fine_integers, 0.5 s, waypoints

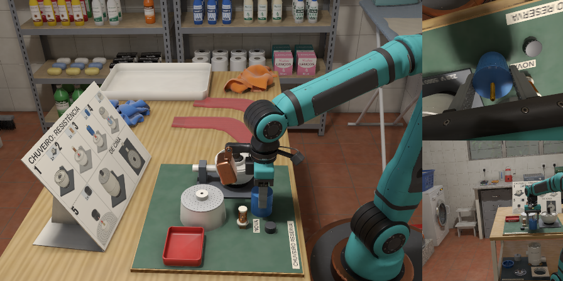R 448 122 63, 0 0 -100, 7 100 0, 55. Camera 564 1036 805, 1 -85 -53, -100 1 -3
44814,12216,6287,1059,31370,38,5520

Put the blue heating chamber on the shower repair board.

44819,12212,6289,1043,31368,37,7420
